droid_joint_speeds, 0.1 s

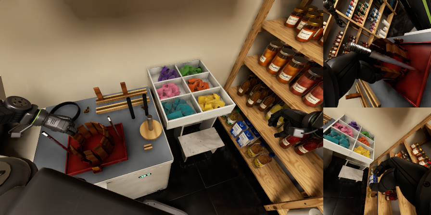R joints 126 73 -138 131 57 -50 60, 454 -259 302, -1 1 -100, 99 17 -1, 26, tips 13 20 105, 19 59 105, 5 59 105, -8 34 56, -18 32 50. L joints 61 100 -103 93 146 -52 -135, 296 481 156, 25 0 -97, -6 100 -2, 9, tips 13 -26 104, 20 -48 106, 6 -48 105, -8 -35 47, -18 -35 42. Torso joints 906. Base. Head 17 52. Camera 124 23 719, 58 18 -79, 29 -96 0

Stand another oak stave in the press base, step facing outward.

[0.00, 0.00, 0.00, 0.00, 0.00, 0.00, 0.00, 0.67, 0.000, 0.000, 0.000, 0.000, 0.000, 0.000, 0.000, 0.000, 0.000, 0.000, 0.000, 0.000, 0.000, 0.000, 0.000, -0.04, 0.04, 0.01, 0.11, -0.09, 0.16, 0.13, 1.00, 0.000, 0.000, 0.000, 0.000, 0.000, 0.000, 0.000, 0.000, 0.000, 0.000, 0.000, 0.000, 0.000, 0.000, 0.000, 0.000, 0.000, 0.000, 0.00, 0.00, 0.00]
